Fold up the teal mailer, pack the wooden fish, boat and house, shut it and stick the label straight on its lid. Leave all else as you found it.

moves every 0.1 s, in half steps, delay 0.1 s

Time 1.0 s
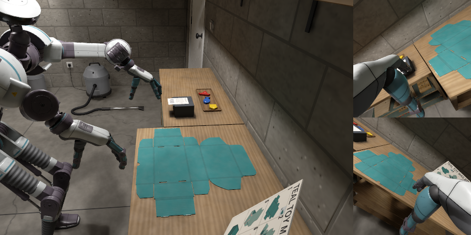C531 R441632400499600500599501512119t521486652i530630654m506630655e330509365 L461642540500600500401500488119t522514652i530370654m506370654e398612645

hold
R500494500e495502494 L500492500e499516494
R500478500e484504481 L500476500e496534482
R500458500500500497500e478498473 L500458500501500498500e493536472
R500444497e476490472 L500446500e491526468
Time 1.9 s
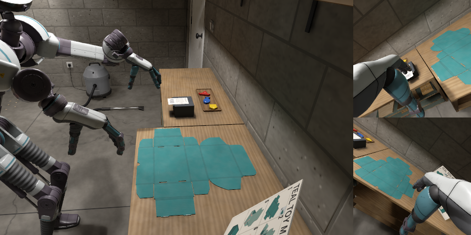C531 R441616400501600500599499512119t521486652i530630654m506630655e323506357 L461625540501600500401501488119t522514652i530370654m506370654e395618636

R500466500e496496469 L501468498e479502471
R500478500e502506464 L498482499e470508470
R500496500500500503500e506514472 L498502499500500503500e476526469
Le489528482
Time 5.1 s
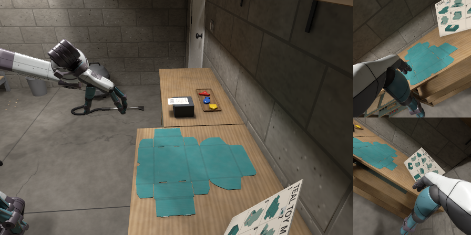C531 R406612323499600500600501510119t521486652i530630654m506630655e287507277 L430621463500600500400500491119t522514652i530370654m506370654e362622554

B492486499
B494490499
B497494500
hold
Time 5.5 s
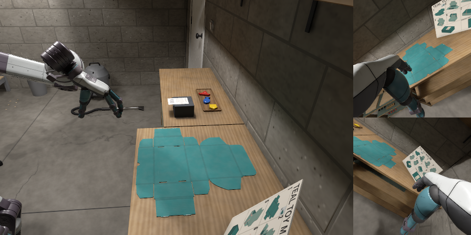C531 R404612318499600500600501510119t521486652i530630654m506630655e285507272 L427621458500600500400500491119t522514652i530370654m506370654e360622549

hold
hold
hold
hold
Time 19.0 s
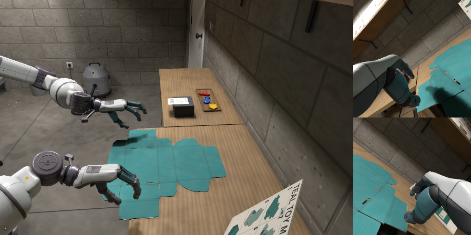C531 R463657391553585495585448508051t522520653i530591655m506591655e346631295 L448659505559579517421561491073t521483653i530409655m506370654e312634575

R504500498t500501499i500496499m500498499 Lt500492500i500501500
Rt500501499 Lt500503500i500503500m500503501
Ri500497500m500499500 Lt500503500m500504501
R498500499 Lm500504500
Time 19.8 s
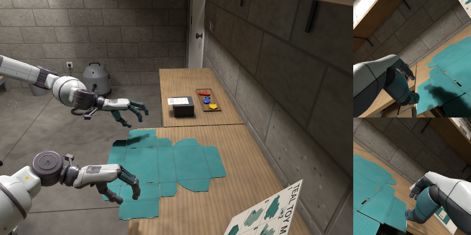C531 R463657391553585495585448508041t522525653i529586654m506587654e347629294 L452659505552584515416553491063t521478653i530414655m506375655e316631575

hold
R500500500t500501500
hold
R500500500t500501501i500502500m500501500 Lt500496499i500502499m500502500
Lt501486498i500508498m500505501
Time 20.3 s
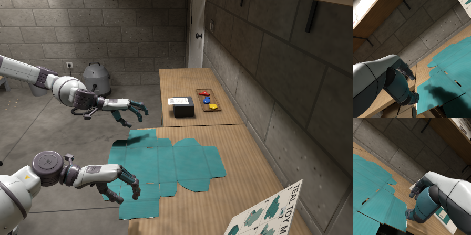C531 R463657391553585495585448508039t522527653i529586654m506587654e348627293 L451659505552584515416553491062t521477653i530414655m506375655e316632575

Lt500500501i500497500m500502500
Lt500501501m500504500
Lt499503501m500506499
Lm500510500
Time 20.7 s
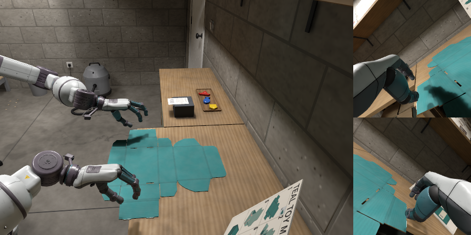C531 R463657391553585495585448508040t522527654i530588654m506588654e348627293 L451659505552584515416553490055t521473653i530412654m506382655e316632575

Lm500511500
Lm500511500
Lm500510500
Lm500510500
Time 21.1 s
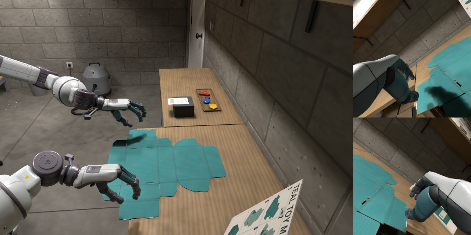C531 R463657391553585495585448508040t522527654i530588654m506588654e348627293 L451659505552584515416553490048t521472653i530412654m506396655e316632575

Lm500511500
Lm500511500
Lt501496499i500503499m500501499
L500500500499502502500t501486497i500509498m500501499
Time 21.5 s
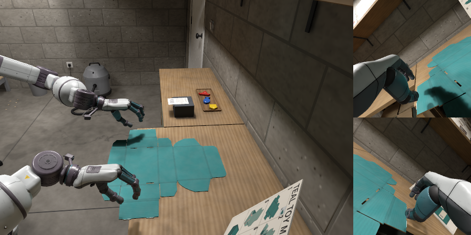C531 R463657391553585495585448508040t522527654i530588654m506588654e348627293 L451659505552584515416553490041t521471653i530412654m506407655e316632575

L500498503494512508500t500501500i500499500m500503500
L502496504486522515500i500496501
L502492507480528517500m500504500
L502494507480530517500
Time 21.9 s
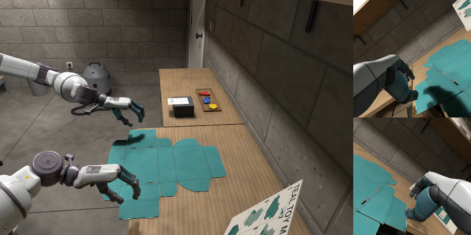C531 R463657391553585495585448508040t522527654i530588654m506588654e348627293 L452658505547588505412547496039t521470653i530412654m506410654e316627578

L503492510480530517500
L502494507478530519500m500501500
L502494507478530519500
L504494505478530519500
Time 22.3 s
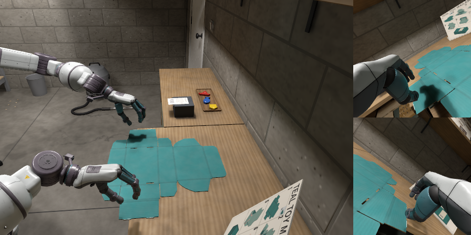C531 R463657391553585495585448508040t522527654i530588654m506588654e348627293 L451658505534593484407536510040t521472653i530412654m506411654e315615585

L505494506480528517500
L504494508481526516500
L505494506481524516500
L505494506481524516500e519494494
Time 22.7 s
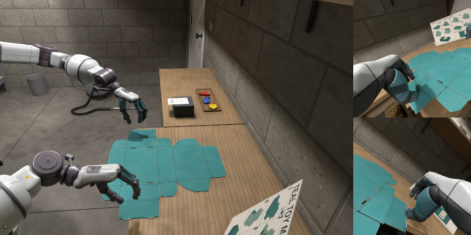C531 R463657391553585495585448508040t522527654i530588654m506588654e348627293 L452656505517592465407527525040t521472653i530412654m506412654e319602589

L506496505482526517500e521516486
L505496504482528517500
L506494502480530517500
L506496502480530517500
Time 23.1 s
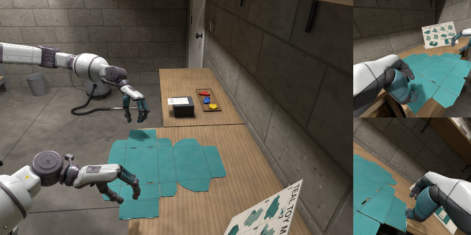C531 R463657391553585495585448508040t522527654i530588654m506588654e348627293 L452655506501588453410521538040t521472653i530412654m506412654e323605586

L506498502480528517500
L508498503481528518500
L506498502481530518500
L507498500481530518500
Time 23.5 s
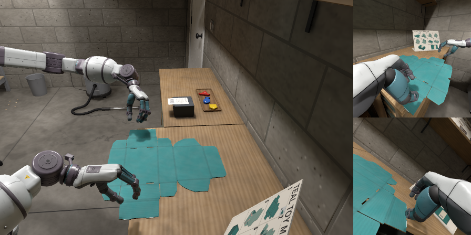C531 R463657391553585495585448508040t522527654i530588654m506588654e348627293 L452654506480580443417518554040t521472653i530412654m506412654e332611579

L504500501485524516500
L503500500493514510500
hold
hold
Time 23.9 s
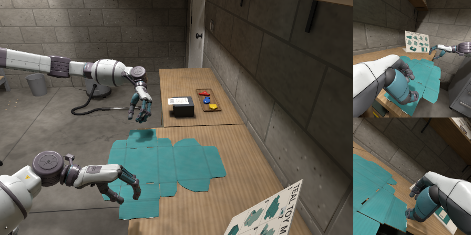C531 R463657391553585495585448508040t522527654i530588654m506588654e348627293 L452654505465572440424516564040t521472653i530412654m506412654e342614571

hold
hold
hold
hold
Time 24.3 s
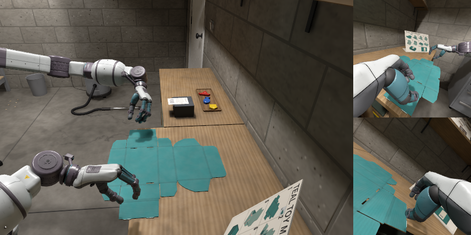C531 R463657391553585495585448508040t522527654i530588654m506588654e348627293 L452654506465572440424516563040t521472653i530412654m506412654e342614571

hold
B500503500
B500508500
B501515500
B502522500
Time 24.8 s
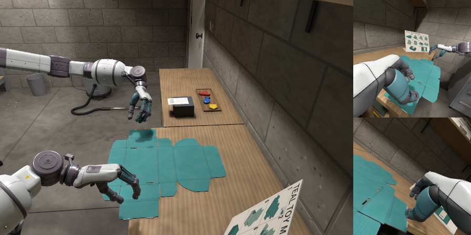C531 R463657392553585496585448508040t522527654i530588654m506588654e348627296 L452654507465572440424516564040t521472653i530412654m506412654e342614574

B502528500
B502532500
B502535500
B503536500
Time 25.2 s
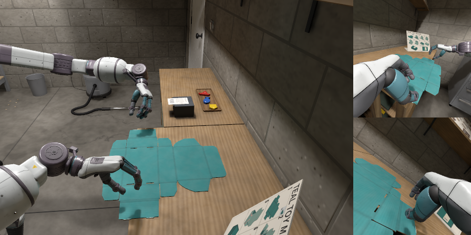C531 R463657405553585496585448508040t522527654i530588654m506588654e348627309 L452654520465572440424516563040t521472653i530412654m506412654e342614587

B503535500
B502532500
B502529500
B502525500
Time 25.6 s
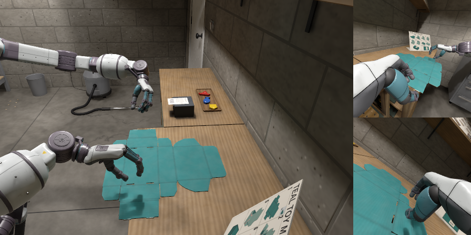C531 R462657420552585495585448508040t522527654i530588654m506588654e347627323 L451654534465572440424516563040t521472653i530412654m506412654e341614601

B501519500
L501500498 B500512500
hold
hold
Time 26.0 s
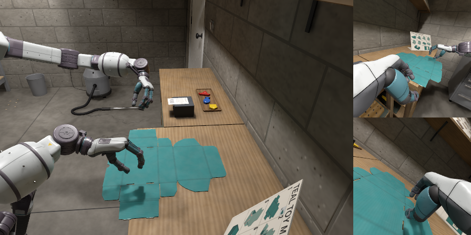C531 R462657427553585495585448508040t522527654i530588654m506588654e347627329 L451654541465572440424516563040t521472653i530412654m506412654e341614607

hold
hold
hold
hold
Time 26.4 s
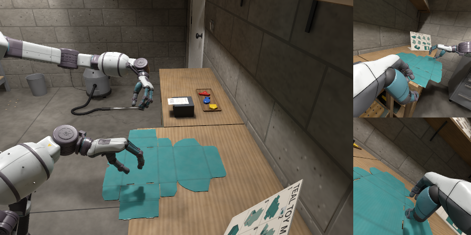C531 R462657426553585496585448508040t522527654i530588654m506588654e347627329 L451654540465572440424516564040t521472653i530412654m506412654e341614606

B500502500
B500509500
B500517500
B500523500
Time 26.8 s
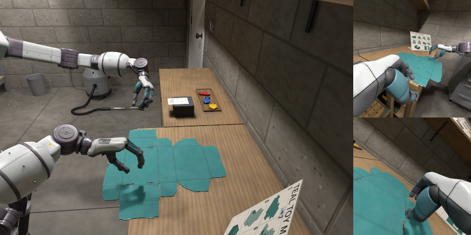C531 R462657427553585496585448508040t522527654i530588654m506588654e347627332 L451654542465572441424516564040t521472653i530412654m506412654e341614610

B500522500
B500516500
B500507500
hold
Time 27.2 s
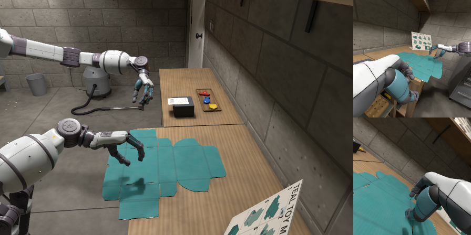C531 R461657437553585495585448508040t522527654i530588654m506588654e346627339 L450654552465572440424516563040t521472653i530412654m506412654e340614616

hold
hold
hold
hold
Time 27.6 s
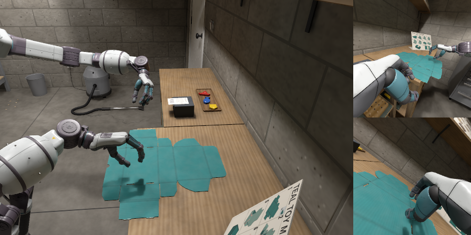C531 R461657435553585496585448508040t522527654i530588654m506588654e346627338 L450654550465572440424516564040t521472653i530412654m506412654e340614616

hold
hold
L501500496501498498500
L498502483508488493500
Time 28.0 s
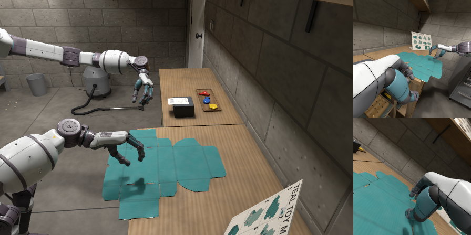C531 R461657436553585495585448508040t522527654i530588654m506588654e346627339 L450654551465572440424516563040t521472653i530412654m506412654e340614616

L496502469514478488500
L491502458518472483500
L492500454520470480500
L493502452520470480500
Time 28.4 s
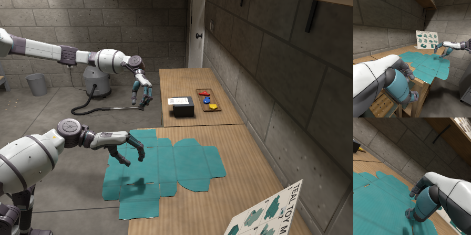C531 R461657436553585495585448508040t522527654i530588654m506588654e346627339 L450655546478579443418516555040t521472653i530412654m506412654e333612622

L495502454519470482500
L494504455517472480500
L494502458517472480500e490464520
L493502460516474482500e498472513
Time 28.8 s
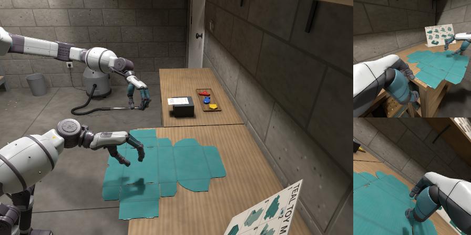C531 R461657436553585495585448508040t522527654i530588654m506588654e346627339 L450656535502589454410521537040t521472653i530412654m506412654e327606628

L494500458515476484500e498502499
L494504458516478485500e493550482
L498502456518474483500e492588464
R500502490 L497508455519472482500e496602452
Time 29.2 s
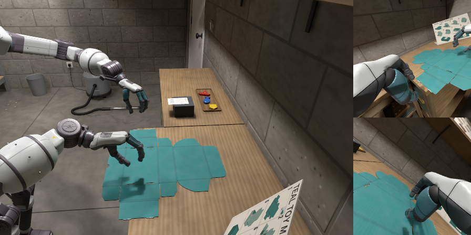C531 R461657436553585495585448508040t522527654i530588654m506588654e346627339 L450656528519592466407528524040t521472653i530412654m506412654e326613625

R501498453 L496504452520470480500e504592445
R500498417500500497500 L497502450521470479500e511582438
R498500393 L497504448521468479500e519578432
R497504388 L497508448522468481500e524578425
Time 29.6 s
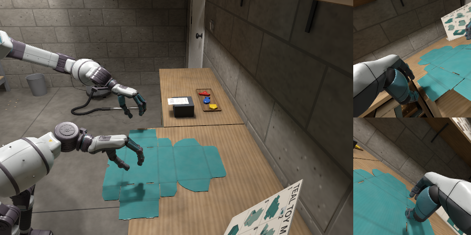C531 R461657425553584495584447508040t522527654i530588654m506588654e339620330 L450657519536592484408538509040t521472653i530412654m506412654e328631613

R500500387501498498500 L497508450522470481500e527574418
R501498390500498497500 L499506452522470481500e528568413
R498502393498500496500 L496510452520470480500e526562412
R493502410500502490500 L490508457518474476500e515554424
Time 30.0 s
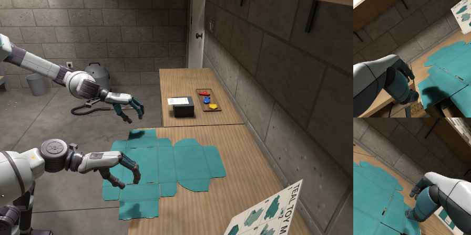C531 R461657401555584495584446509040t522527654i530588654m506588654e328607318 L450658509549587506413549496040t521472653i530412654m506412654e333644597

R477508447501502478500 L476510472516482469500e487544455
R464510481500502467500 L464512488512490464500e462538484
R458510499499504462500 L460512497509494462500e452532497
R459512504500504460500 L460514497509496462500e453530499
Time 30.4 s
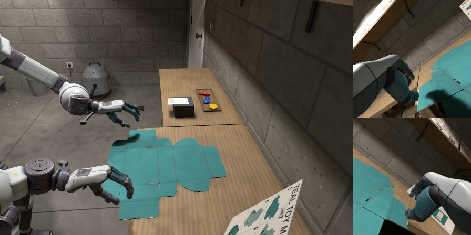C531 R457658391568573495573432507040t522527654i530588654m506588654e317608315 L446659505566573519427568492040t521472653i530412654m506412654e328652591

R463514502501504458500 L462514494510496460500e457526497
R465522496500504460500 L464524495510498460500e459526494
R467534497501502458500 L467536497507498460500e462526494
R470544497501502458500 L468548499505498461500e467524487
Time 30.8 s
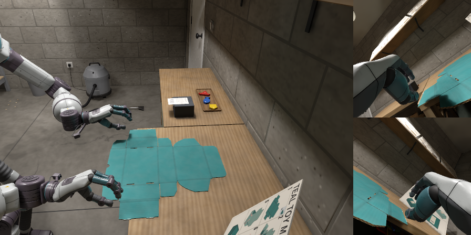C531 R450660391586551494552415505040t522527654i530588654m506588654e310619317 L438661504583551524449586495040t521472653i530412654m506412654e319658590

R470552500504502458500e484572538 L471552498506500459500e476522482
R473550499504502458500 L474552498506500459500e484520478
R477556500503500460500 L477556497505500461500e492522471
R487550500505500461500 L487552498503500462500e504520465
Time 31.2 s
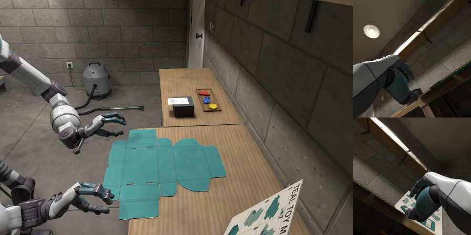C531 R445668390596528494528404503040t522527654i530588654m506588654e308629323 L433669504593528525472596497040t521472653i530412654m506412654e316661588

R509542502504500468500 L509544502504500468500
R531532506504502475500 L530534503504498475500
R542518507501502486500 L544518505
R545508507 L546508505500500497500
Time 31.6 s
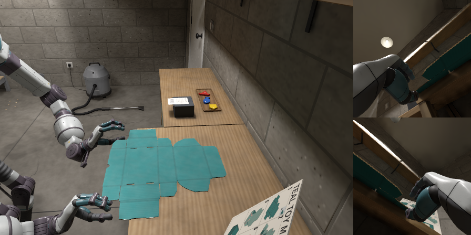C531 R447676391600504495504400500040t522527654i530588654m506588654e312645336 L435677504597503526497600500040t521472653i530412654m506412654e320664579

R546498505 L545498507
R539500505 L539500505
R523500503 L525500504
hold
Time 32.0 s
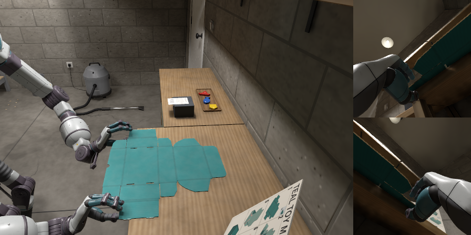C531 R456676392600503494503400501040t522527654i530588654m506588654e317647340 L444677505597503526497600500040t521472653i530412654m506412654e324663577

hold
hold
hold
Rt499502500m500499500 Lt500499500
